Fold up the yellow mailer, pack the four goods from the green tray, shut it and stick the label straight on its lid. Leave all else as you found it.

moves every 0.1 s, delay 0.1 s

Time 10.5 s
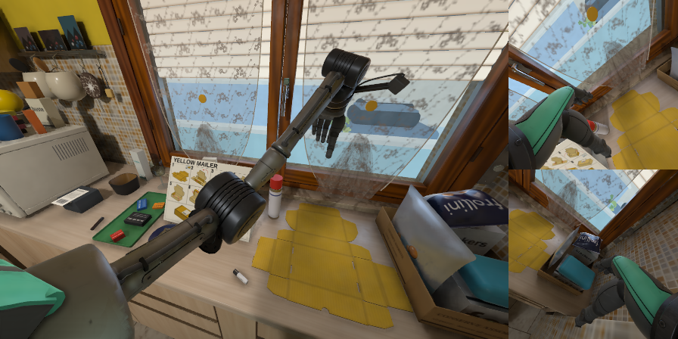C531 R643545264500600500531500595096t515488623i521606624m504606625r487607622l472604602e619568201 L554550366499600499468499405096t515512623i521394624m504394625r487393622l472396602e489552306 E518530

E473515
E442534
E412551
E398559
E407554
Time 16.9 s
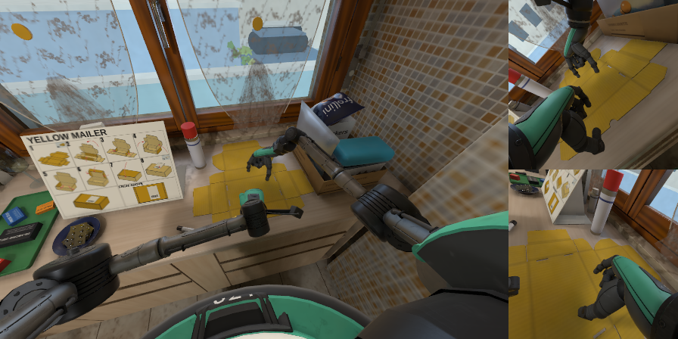C548 R504635367481594471415500553051t515501625i515592626m507543575r490540566l479539559e567584294 L503637324499600509505509401028t516483607i516423608m506456574r490460567l479461560e424590265 E489547

R501521499 L501529501
R500517499 L501523500e503502498
R501516498i499500500 L500514500
Rt498507500i499495500m500500498r500500499
R501516498499500499500t499512501i500490501m500500497r500500497l500500497 Lt501501500
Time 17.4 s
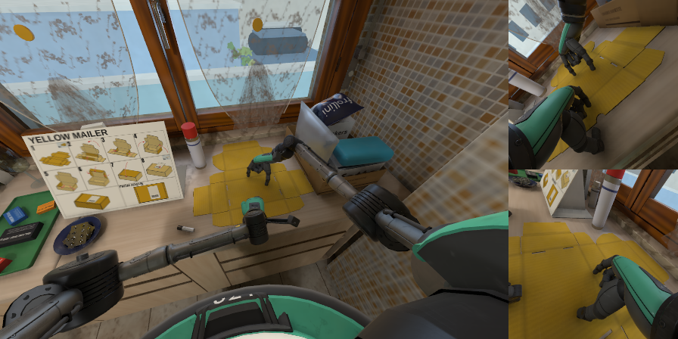C547 R503641369481594472415499553052t517500625i516591626m507543575r490540566l479539559e564584297 L504648326500600509505509401027t515482606i516423608m506456574r490460567l479461560e425591266 E489547

Rt499513501i500489501m500500497
Rt498511501i499492501m500500497r500500497
Rt498509501i499494500m500500497r500500497l501501498 L498505505t502501501
Rt498513501i499491500m500500497r500500497l501501498 L496504510t502502501
Rt498514501i499489500m500500497r500500497l501501498 L495503514
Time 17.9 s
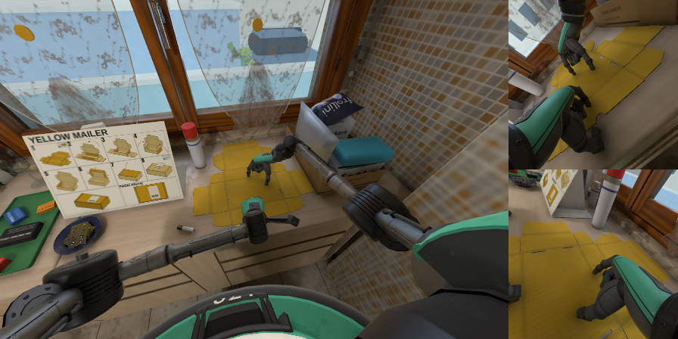C547 R503640369481594472415498553053t517499624i516590626m507543570r490540562l479540556e565584296 L504647326500600508505508400028t516483607i516423608m506456574r490460567l479461560e425591266 E489547

Ri499490500m500500497r500500497l500500498 L496503513
R502516497t498512500i499492500m500500497l500500498 L497504510
Rt498511500i499493500m500500497r500501497l500500498
Rt498510500i499494500l500501498 L497499505t500499499
Rt498508501i499495501m500501499r499501499l500501499 L498491505t500498499
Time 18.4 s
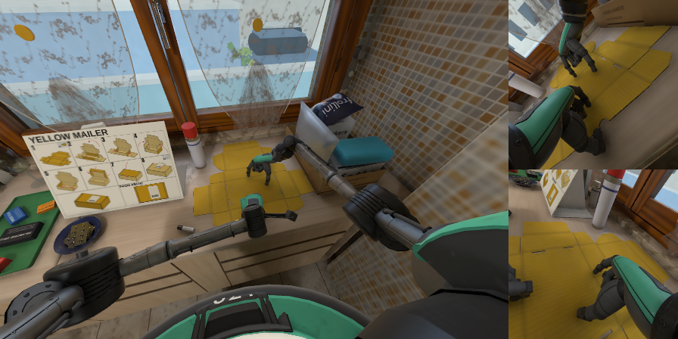C547 R503641369481594472415499553053t517500624i516591625m507543565r490540558l479540552e565584297 L503647329500600508505508400030t517485607i516423608m506456574r490460567l479461560e425591267 E489547

Rt498507501i499497501m500501501r499501501l500500501 L499483506502500500500t499498499
Rt498506501m500500502r500501502l500499502 L498477507503500501500t498497499
Rt497505501i498499500m500500503r500500503l500499503 L497477509505500502500
Rm500500503r500500503 L497479512507500502500t499500500
Rt498507501i499497500 L497482516509500502500e497493507
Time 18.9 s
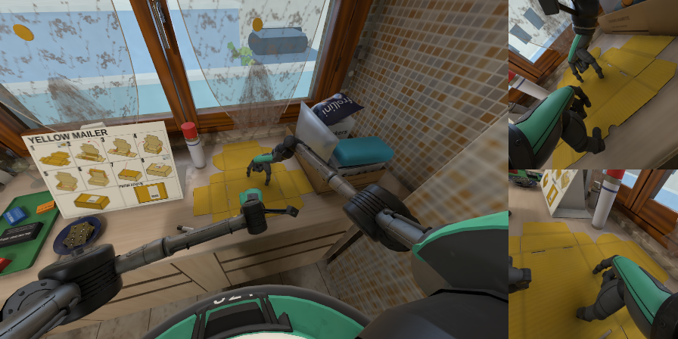C547 R503640369480594472415498553053t518499624i517590626m507544567r490541560l478540554e565584296 L502638331498599514505514401027t516482606i516423608m506456574r490460567l479461560e424589268 E489547

Rt498509500i499495500r500501500 L496486520511500503500
Rt498510500m500500499r500500498l501501499 L495491521511500503500
Rt497509500m500500498 L495497520509500502500
Rt497508501i498497500 L495502518
Rt497506501i498498500 L495507514499500500500
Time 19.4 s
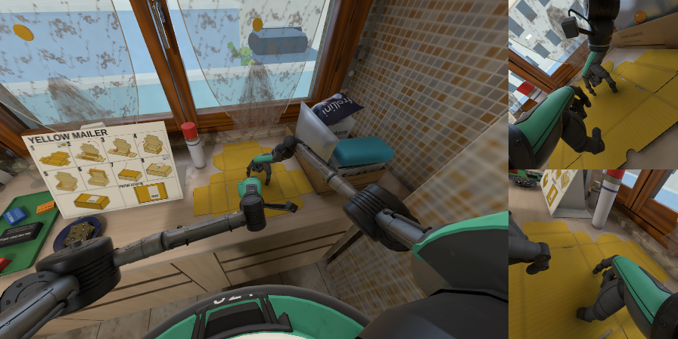C547 R503641369481594472415498553053t518499624i517591626m507544567r490541559l479541554e565584296 L500633340494595531504531405028t516483607i516423608m506456574r490460567l479461560e424587270 E489547

Rm500500501r500500501l500499501 L493509511494500498500
Rt497505500i498499500m500500503r500500502l500499502 L492509511493500498500
Rr500500503 L489508514493500498500
Rt497504500i498500500m500500503l500500502 L484508518492500498500
Rr500499502 L481509521492500498500
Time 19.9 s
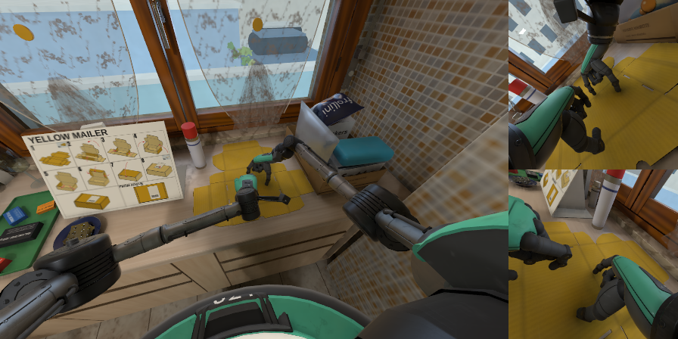C547 R503641369481594472415498553053t518499624i517591625m507544569r490541562l478540556e565584296 L496636345496598522505522402028t516483607i516423608m506456574r490460567l479461560e422585271 E489547

Rm500500502l501499502 L480512522493500498500e494492506
Rr500500502 L484515519493500498500
Rr500500501 L488519515494500499500
Rt497503501i498500500m500500501r500500501 L494516510496500499500
hold
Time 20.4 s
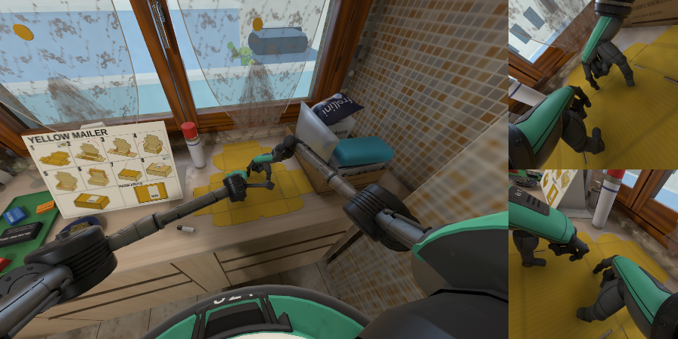C547 R503640369481594472415498553053t518499624i517591625m507544572r490540564l479539558e565584296 L488643353499600510505510401028t516483607i516423608m506456574r490460567l479461560e422583273 E489547

L500497499
L502484492
L503475487
L504472486
L504473486e491493501
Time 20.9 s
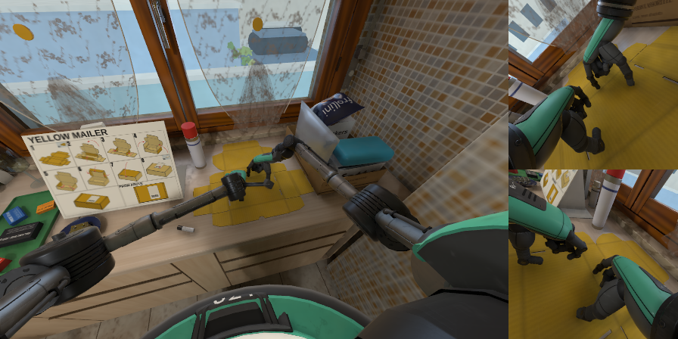C547 R503640369481594472415499553053t518499624i517590625m507544572r490540564l479539558e565584296 L489637349500600510505510401028t516483607i516423608m506456574r490460567l479461560e419583272 E489547

L505473486
L503479489
L501490495
hold
L500501503
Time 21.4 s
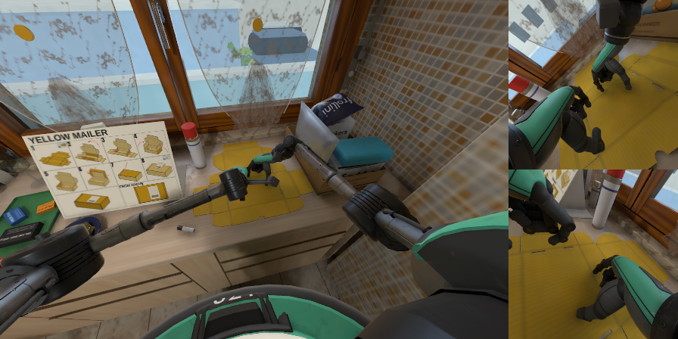C547 R503641369481594472415499553053t517499624i517591625m507544572r490540564l479539558e565584296 L490627343499600510505510401028t516483607i516423608m506456574r490460567l479461560e416581272 E489547

hold
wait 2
L500501503
L500502505
hold
hold
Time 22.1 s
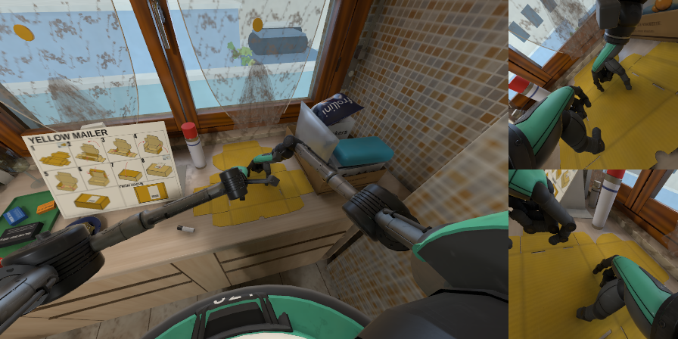C547 R503641369481594472415499553053t518499624i517590625m507544572r490540564l479539558e565584296 L490628344499600509505509401028t516483607i516423608m506456574r490460567l479461560e417581273 E489547

hold
L508508487
L515516472502500500500
L520523464503501500500
L518524466e506514488
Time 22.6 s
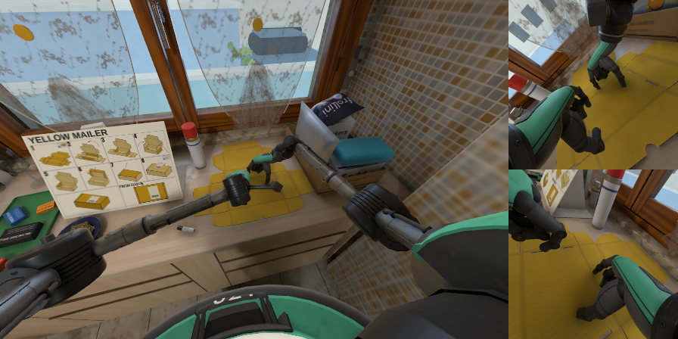C547 R503641369481594472415499553053t518499624i517590625m507544572r490540564l479539558e565584296 L494631337500599511505511401028t516483607i516423608m506456574r490460567l479461560e418585269 E489547

L516530471502500500500e507513489
L513534478
L507533489
L502524499500500500500
L498514508
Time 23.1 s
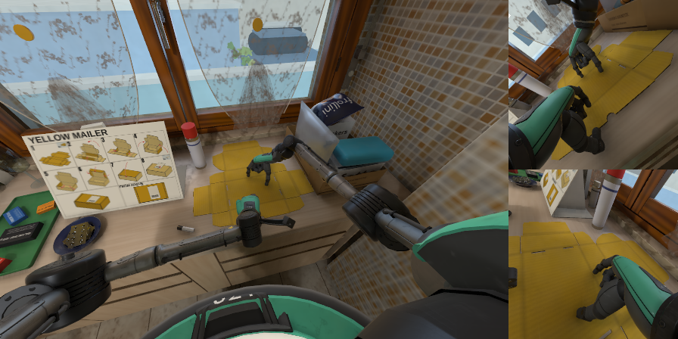C547 R503641369481594472415499553053t517499624i517591625m507544572r490540564l479539558e565584296 L500646325499599514505514401028t516483607i516423608m506456574r490460567l479461560e421591264 E489547

L498506512
L496505514
L496505512
Lt501500500
hold
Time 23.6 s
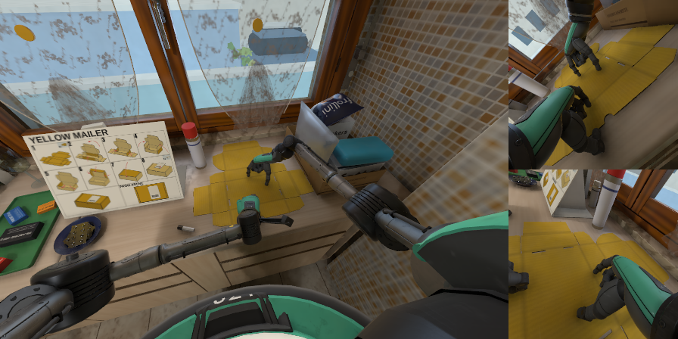C547 R503641369481594472415499553053t517500624i516591625m507544572r490540564l479539558e564584297 L500647328500599513505513401030t516485607i516423608m506456574r490460567l479461560e422590266 E489547

L497505508t501498499
Lt501497499
hold
L497502507
L498497506t500496499
L499491506
L499486507502500501500t499496498e497495505
L499487507
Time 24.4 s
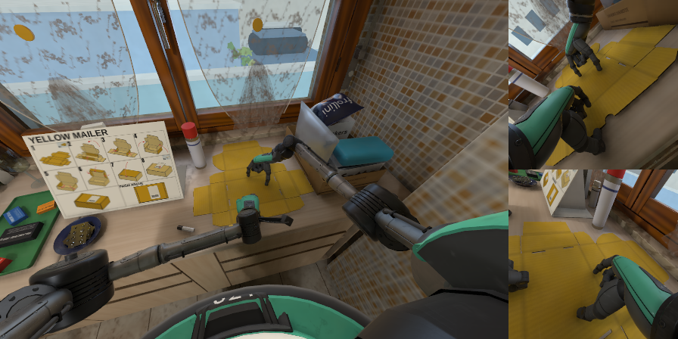C547 R503641369481594472415499553053t517499624i516591625m507544572r490540564l479539558e565584296 L500645328499599514505514401030t517485608i516423608m506456574r490460567l479461560e421590266 E489547

L498492507502500500500t499495498
Lt499499499
L499500503500500500500t500502501
hold
L501501502499501500500
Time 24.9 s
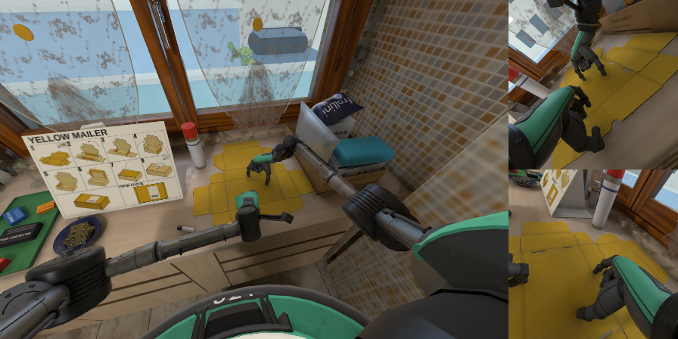C547 R503641369481594472415499553053t518499624i517591625m507544572r490540564l479539558e565584296 L499642329499599516504516401027t516482606i516423608m506456574r490460567l479461560e421589266 E489547

L502501500499506500500
L503501498499513500500
L503502497499517500500
L503502497499517500500
L504502496498517500500
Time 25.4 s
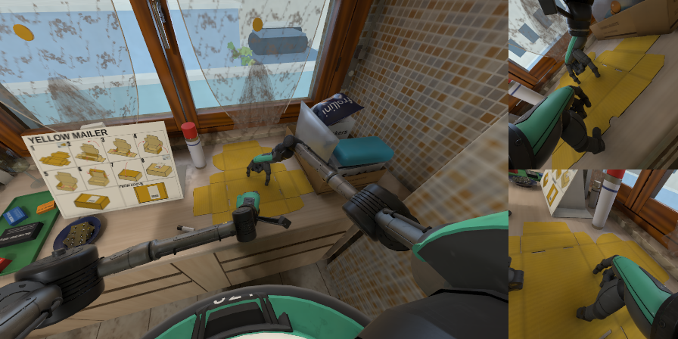C547 R503641369481594472415499553053t518499624i516591625m507544572r490540564l479539558e565584296 L500642327501599515487515402028t516483607i516423608m506456574r490460567l479461560e416586266 E489547

L504502496498517500500e487488504
L503502496498518500500
L503503496498517500500
L502509497499511500500
L502515498
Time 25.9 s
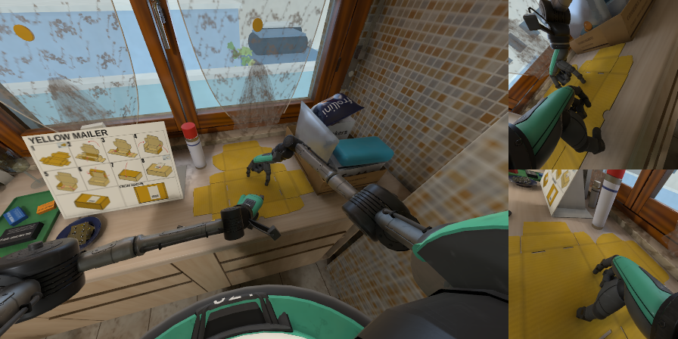C547 R503641369481594472415499553053t518499624i516591625m507544572r490540564l479539558e565584296 L502643324505599511459512410028t516483607i516423608m506456574r490460567l479461560e411582268 E489547

L501516501
L499511504
L498506508
L497506511
L497506512
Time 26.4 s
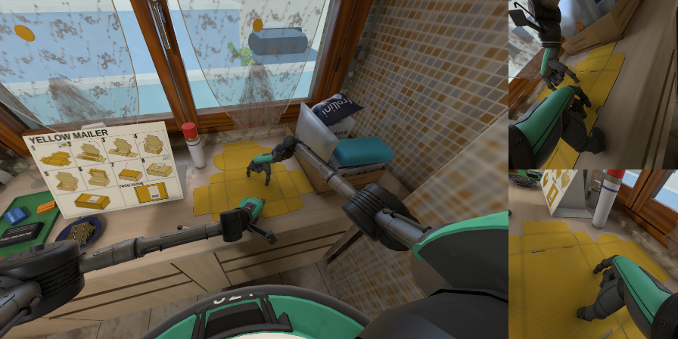C547 R503641369481594472415499553053t517500624i516591625m507544572r490540564l479539558e565584297 L503647325505599511457512410028t517483607i516423608m506456574r490460567l479461560e412583268 E489547

L496506511t499500500
hold
L497506506t498500500
Lt497500500
hold
hold
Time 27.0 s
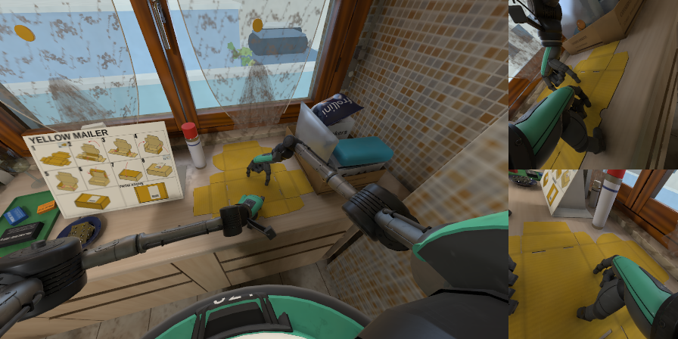C547 R503641369481594472415499553053t517500624i516591625m507544572r490540564l479539558e564584297 L502647327505599511457512410028t517484607i516423608m506456574r490460567l479461560e412583268 E489547

L497502505t497500500
L497498505t496500500
L498495505
L498493504t496499499
L498495504
Lt497498499
